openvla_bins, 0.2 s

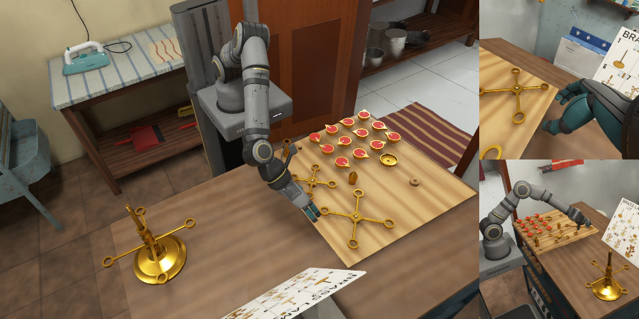R 189 130 863, 47 47 74, 43 61 -66, 46, tips 13 10 105, 18 68 105, 3 68 105. Base. Camera 830, -12 -69 -71

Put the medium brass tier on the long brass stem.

164 133 133 128 127 127 145 128 128 128 128 128 128 128 128 128 128 128 128
